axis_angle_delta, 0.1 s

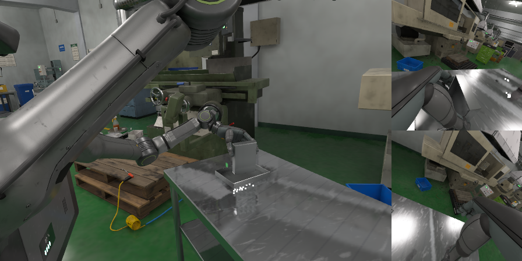R 710 -9 1427, 0 0 -100, 100 0 0, 114, tips 18 -13 147, 25 124 148, 5 125 149, -15 125 145, -33 123 122. L 761 434 909, 0 -80 -60, -100 0 0, 95, tips 17 -1 149, 25 -113 150, 5 -114 149, -15 -111 145, -33 -112 128. Camera 338 -490 1310, 22 93 -28, 97 -25 -7

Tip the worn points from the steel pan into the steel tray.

right position: -0.1 0.0 0.0; rotation: 0.57 -0.82 0.04 0.1
left position: 0.0 0.3 0.1; rotation: -0.98 0.01 0.19 5.1; gripper: 7.9; thumb: 0.3 -3.3 -0.1; index: 0.0 2.0 0.1; middle: 0.0 1.0 0.0; ring: 0.0 0.0 0.0; little: 0.0 0.0 0.0
